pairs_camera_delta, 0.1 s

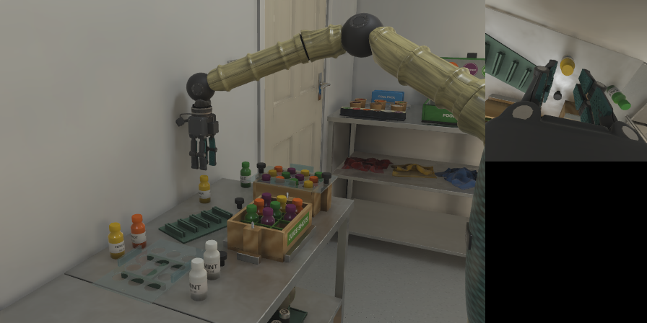R -121 0 1476, 1 96 28, 47 -26 85, 42. Base. Camera 1399, -1 -95 -30

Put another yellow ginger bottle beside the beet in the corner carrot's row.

position x=-2 y=+13 z=+7 rotation rx=+0.5 ry=-0.1 rz=+0.3 | base forward=+0 left=+0 turn_left=+0.0
